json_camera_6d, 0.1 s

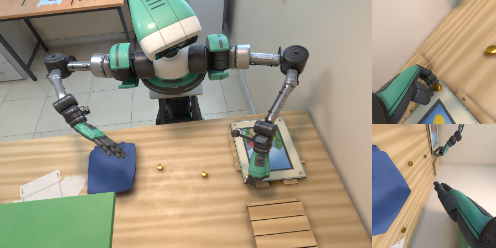R -325 126 829, -3 99 10, 99 4 -12, 30, tips 55 104 74, 27 144 97, 5 153 102, -18 145 97, -40 123 85. L 259 211 914, 7 57 82, 21 -81 55, 0, tips 4 -49 117, 25 -65 125, 6 -54 122, -10 -43 56, -22 -42 51. Base. Camera 922, -6 -56 -82
{"right": {"position": [-0.325, 0.126, 0.829], "rotation": [0.121, -0.098, 0.988, 0.992, 0.040, -0.118], "gripper": 0.030, "thumb": [0.055, 0.104, 0.074], "index": [0.027, 0.144, 0.097], "middle": [0.005, 0.153, 0.102], "ring": [-0.018, 0.145, 0.097], "little": [-0.040, 0.123, 0.085]}, "left": {"position": [0.259, 0.211, 0.914], "rotation": [-0.976, -0.130, 0.176, 0.207, -0.812, 0.546], "gripper": 0.000, "thumb": [0.004, -0.049, 0.117], "index": [0.025, -0.065, 0.125], "middle": [0.006, -0.054, 0.122], "ring": [-0.010, -0.043, 0.056], "little": [-0.022, -0.042, 0.051]}, "base": [0.000, 0.000, 0.000]}

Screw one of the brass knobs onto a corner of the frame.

{"right": {"position": [-0.327, 0.125, 0.829], "rotation": [0.123, -0.098, 0.988, 0.992, 0.038, -0.120], "gripper": 0.030, "thumb": [0.055, 0.104, 0.074], "index": [0.027, 0.144, 0.097], "middle": [0.005, 0.153, 0.102], "ring": [-0.017, 0.144, 0.098], "little": [-0.040, 0.123, 0.085]}, "left": {"position": [0.254, 0.209, 0.915], "rotation": [-0.905, -0.315, 0.286, 0.420, -0.765, 0.488], "gripper": 0.000, "thumb": [0.018, -0.067, 0.109], "index": [0.021, -0.043, 0.118], "middle": [0.006, -0.044, 0.117], "ring": [-0.010, -0.043, 0.056], "little": [-0.022, -0.042, 0.051]}, "base": [0.000, 0.000, -0.001]}
